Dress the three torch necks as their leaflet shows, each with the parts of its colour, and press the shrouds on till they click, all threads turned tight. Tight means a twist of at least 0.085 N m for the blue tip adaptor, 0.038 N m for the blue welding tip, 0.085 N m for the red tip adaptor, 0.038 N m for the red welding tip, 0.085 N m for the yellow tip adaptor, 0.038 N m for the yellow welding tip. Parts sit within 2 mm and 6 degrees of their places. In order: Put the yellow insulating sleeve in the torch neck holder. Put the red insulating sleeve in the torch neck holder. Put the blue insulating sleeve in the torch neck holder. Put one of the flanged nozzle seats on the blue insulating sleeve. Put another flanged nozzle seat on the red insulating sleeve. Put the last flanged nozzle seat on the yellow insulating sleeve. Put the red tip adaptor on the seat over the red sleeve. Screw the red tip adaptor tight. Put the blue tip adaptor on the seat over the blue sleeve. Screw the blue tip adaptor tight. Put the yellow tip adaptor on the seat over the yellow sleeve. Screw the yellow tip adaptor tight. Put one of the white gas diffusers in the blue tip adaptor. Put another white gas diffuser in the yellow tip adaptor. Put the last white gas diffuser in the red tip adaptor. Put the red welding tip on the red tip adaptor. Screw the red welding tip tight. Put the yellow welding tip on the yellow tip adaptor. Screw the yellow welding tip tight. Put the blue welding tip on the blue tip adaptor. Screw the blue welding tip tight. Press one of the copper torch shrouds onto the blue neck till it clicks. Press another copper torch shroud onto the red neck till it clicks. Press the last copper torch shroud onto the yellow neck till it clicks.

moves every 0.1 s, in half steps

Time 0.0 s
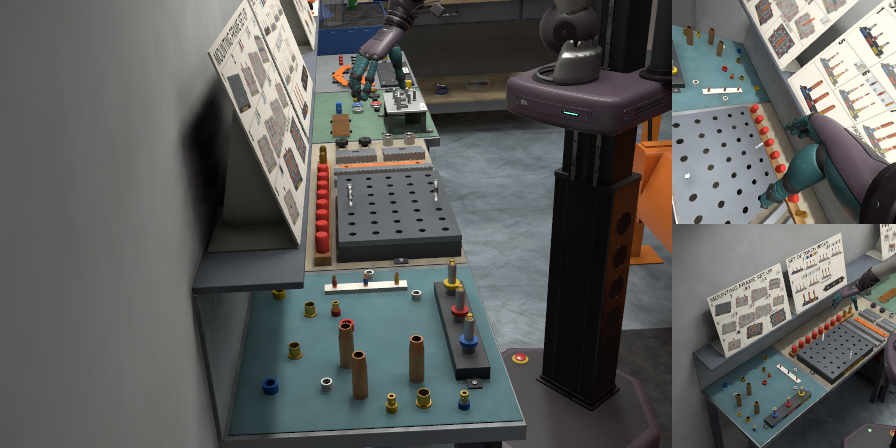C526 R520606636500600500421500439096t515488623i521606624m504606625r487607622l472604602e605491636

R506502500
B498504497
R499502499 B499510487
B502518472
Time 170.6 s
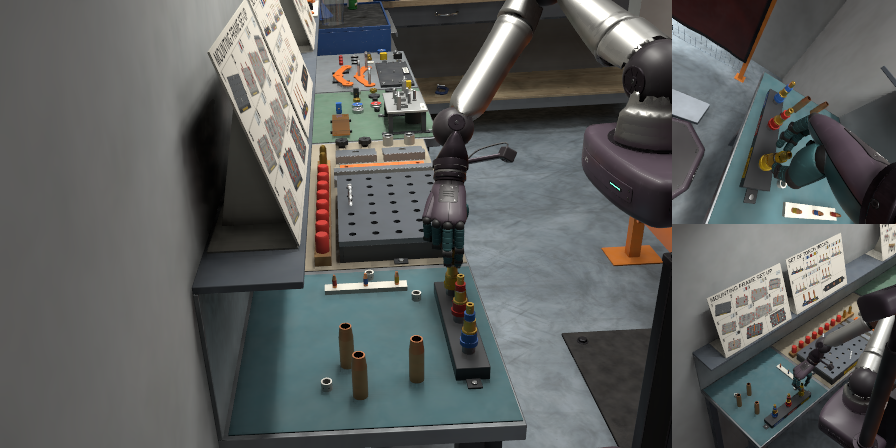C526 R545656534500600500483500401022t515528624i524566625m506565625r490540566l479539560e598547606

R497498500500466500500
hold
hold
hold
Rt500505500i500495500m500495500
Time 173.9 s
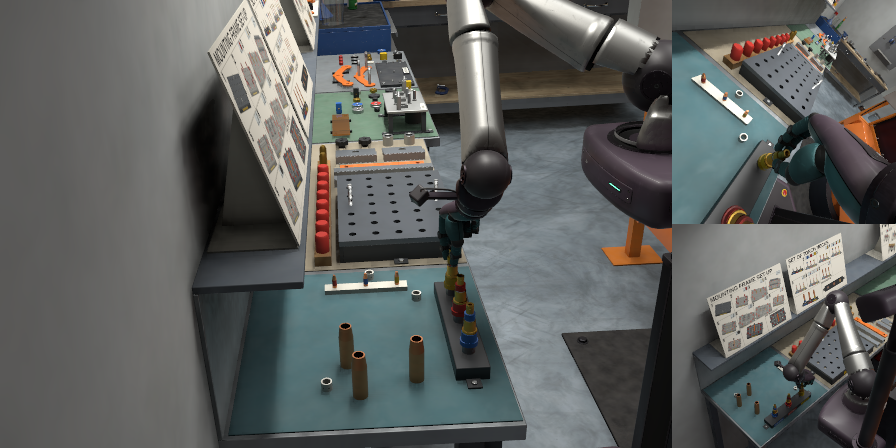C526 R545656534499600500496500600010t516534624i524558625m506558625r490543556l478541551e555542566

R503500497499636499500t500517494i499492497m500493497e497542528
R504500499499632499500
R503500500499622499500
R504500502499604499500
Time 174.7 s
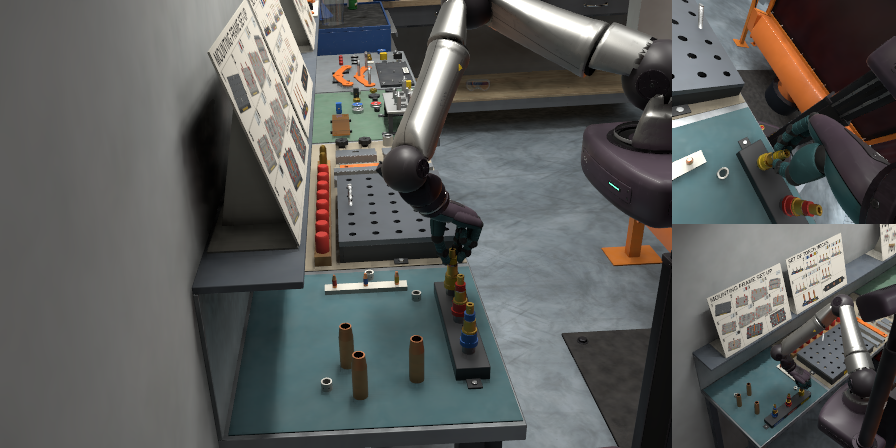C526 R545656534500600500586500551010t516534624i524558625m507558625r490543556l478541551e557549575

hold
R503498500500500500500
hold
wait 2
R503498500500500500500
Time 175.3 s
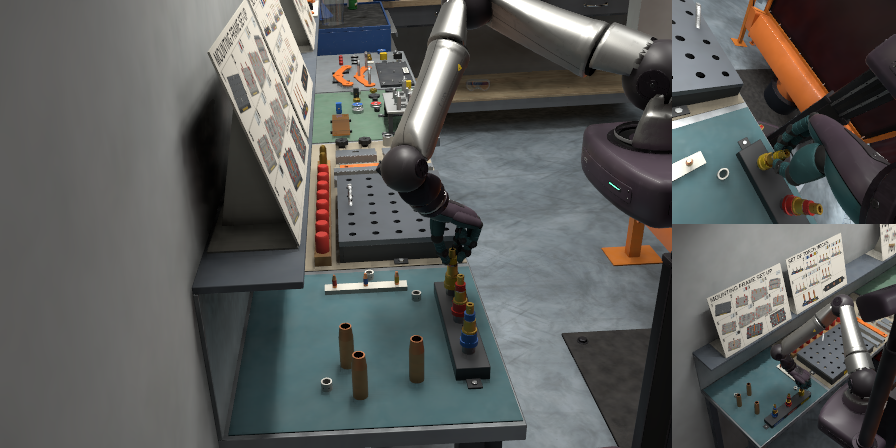C526 R545656534500600500587500549010t516534624i524558625m507558625r490543556l478541551e557550575

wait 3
R504500499500496500500t500512496i498495498m499494497
R506500500499492501500t500503499i500498499m500498499
R506500500499488501500t500499500i500501500m500501500
R504498499499484501500t500497500i500503500m500504500
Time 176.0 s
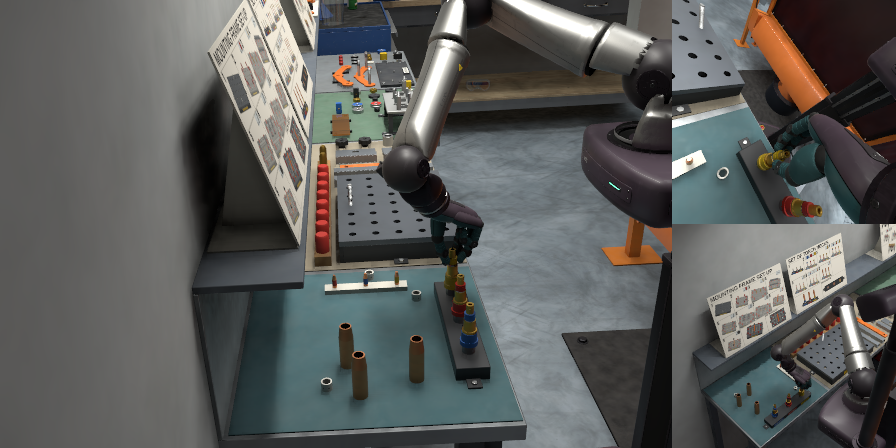C526 R545656534500600500586500552012t516532624i525558625m507559625r490543556l478541551e557549575

R503498497500462500500t500496500i500507500m500507500
R501498499500434500500t499496500i500507500m500507500r500499502l501498503
R501500499500402500500i500505500m500504500r500498506l501498506
R499500499501382501500t499499500r500498504l500499504e488474462
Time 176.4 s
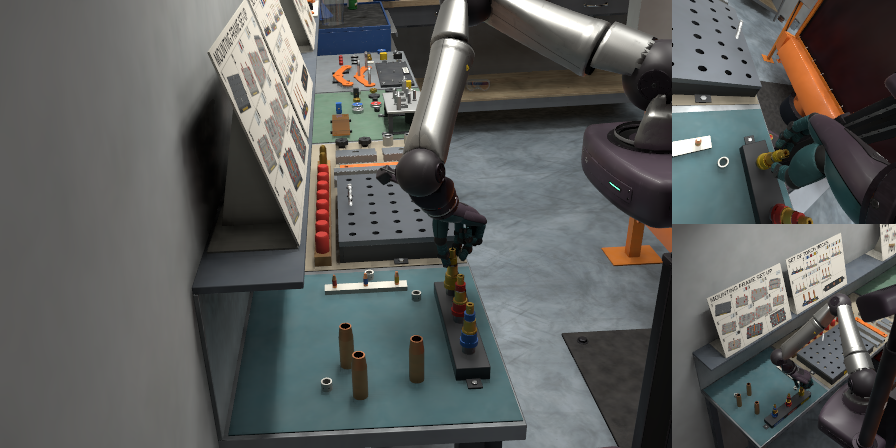C526 R545656534500600499565500576023t516528624i525565625m507566625r490542558l479540554e555547571

R501498499501370501500i499500500r500497504l500499502
R501498499501368501500t500501500r500499505l500500502
R503496500500366500500e510460482
R503498500500366500500
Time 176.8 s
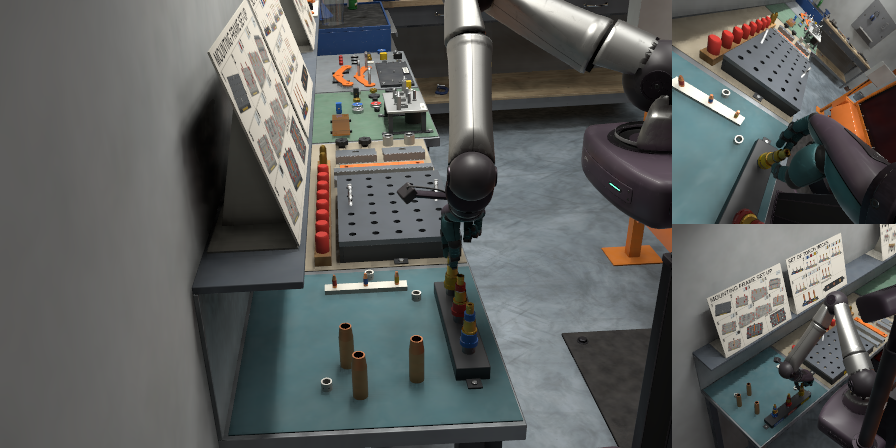C526 R545656533500600500495500600023t515528624i524566625m506566625r491540564l479539557e555541566

R504498499500366500500l500500502e525458509
R506498500501366501500
R506498500500366503500r500500501e549456537
R504498502499366501500
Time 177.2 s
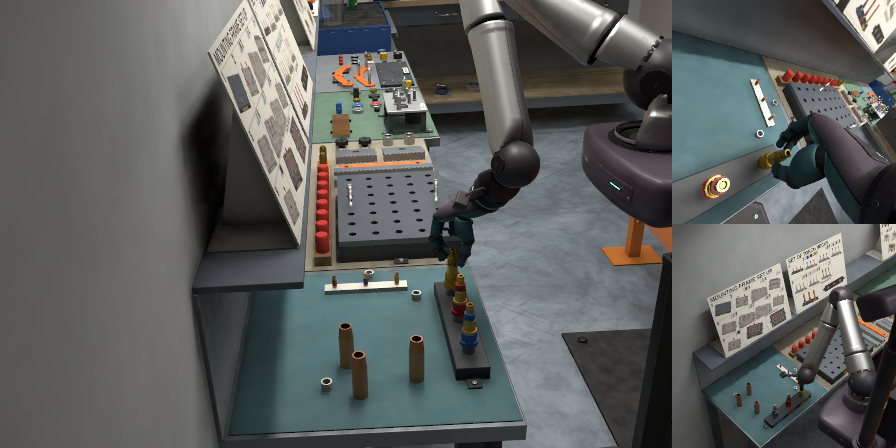C526 R545656533500600500426500568023t515528624i524566625m506566625r490540566l478539559e560534568

R504498502499366501500e578456564
R504498502499366501500
R506498503499366501500e597470582
R504498504500366500500
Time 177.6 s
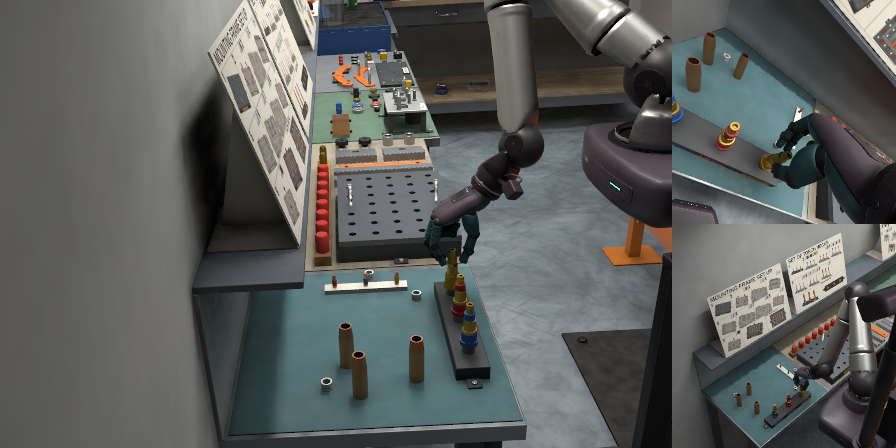C526 R545656533500600500400500506023t515528624i524566625m506566625r490540566l478539559e573527578

R506500506500366500500
R505500509500366500500
R504502510500366500500e628610646
R500500517501370501500e611646634
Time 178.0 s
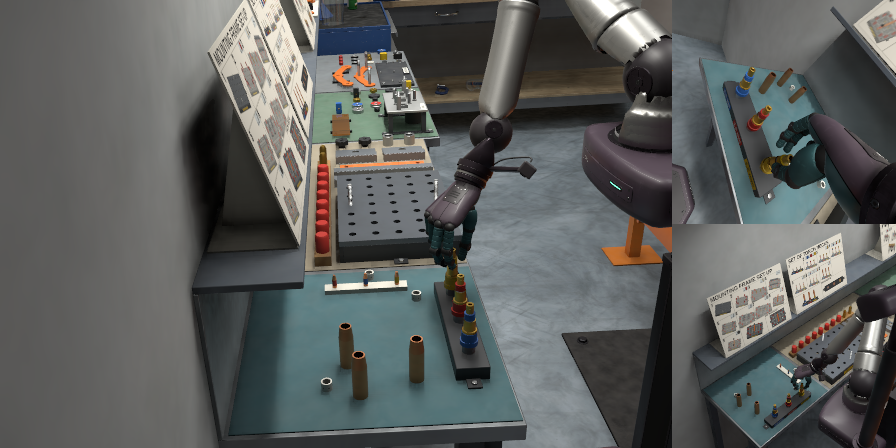C526 R546656532501600500432500427023t515528624i524566625m506566625r490540566l478539559e591532595

R495498515500380503500e571646598
R494496508499398501500e527618557
R496496501497432500500
R497498500
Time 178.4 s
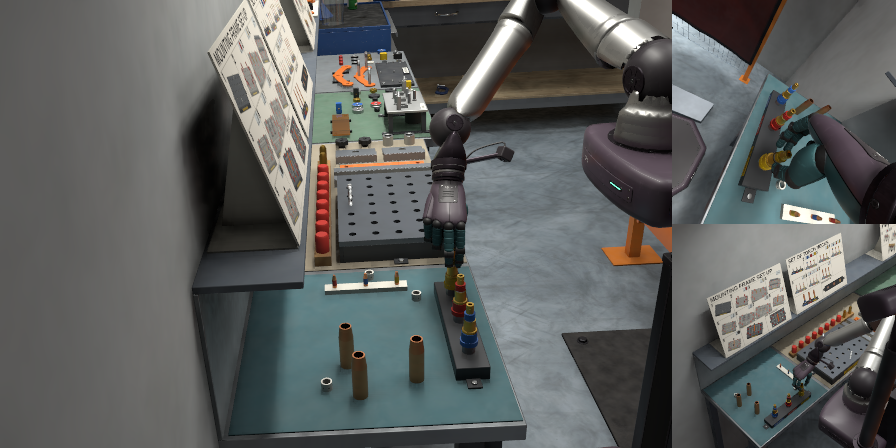C526 R545656534500600500487500401023t515528624i524566625m506566625r490540566l478539559e599552608

hold
hold
hold
R501498499500500500500t500505500i500496500m500495500
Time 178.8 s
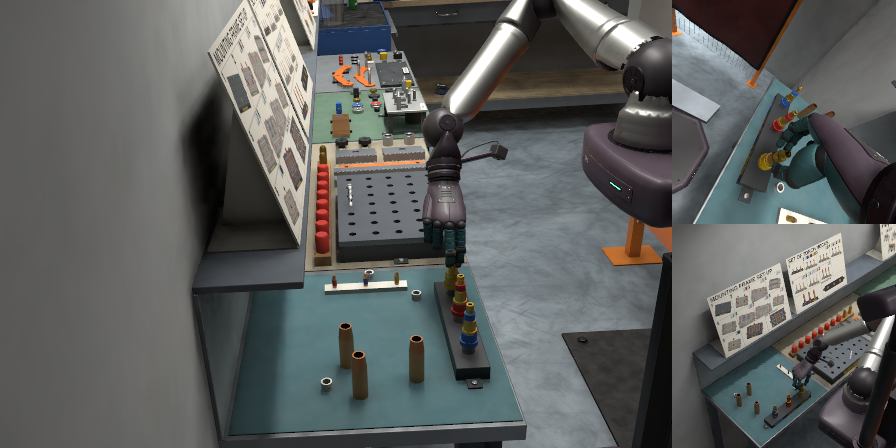C526 R545656534500600500492500400023t515528624i524566625m506566625r490540566l478539559e599554608

hold
Rt500505500i500496500m500495500
Rt500505500i500496500m500495500
Rt499500500i500496500m500495500
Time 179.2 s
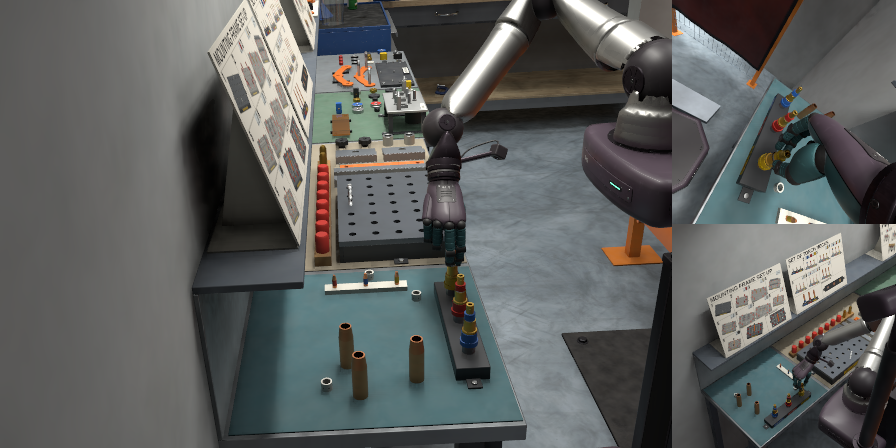C526 R545656534500600500492500400013t515533625i524560625m507561626r490540566l478539559e599554608

Rt500499500i500496501m500500499
Ri500495500m500501499
Rt500507498i500499499m500496498
Rt501514497i499497498m499492498r500500497l501500498
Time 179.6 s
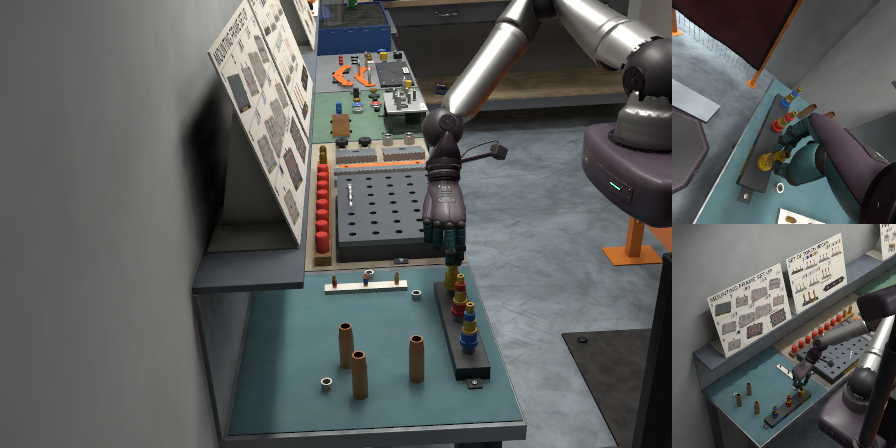C526 R545656534500600500492500400012t515532625i524558626m507560625r490540566l478539559e599554608

Rt501512497m499493498
R501500499500506500500t501512496i499495498m499493497l501501497
R501500499500530500500t500513496i499494498r500500497
R503500500500562500500m500493497l500500498
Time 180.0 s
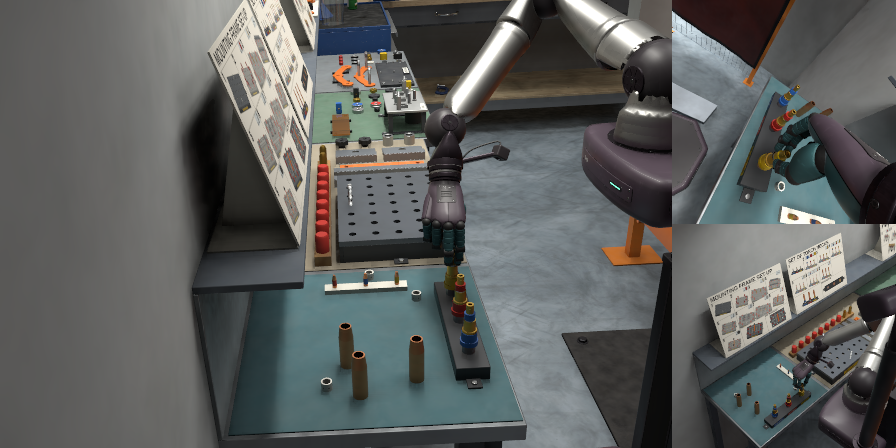C526 R545656534500600500483500401010t515534624i524558625m506559625r491540562l479540556e599553608

R503500500500596500500i499495498r500500497l500500498
R504500499500618500500r500500497l500500498
R503500497500630500500t501513496m500492497l500501498e403352375
R501498499500636500500t502515495i499495498m500491496r499500497l500501498
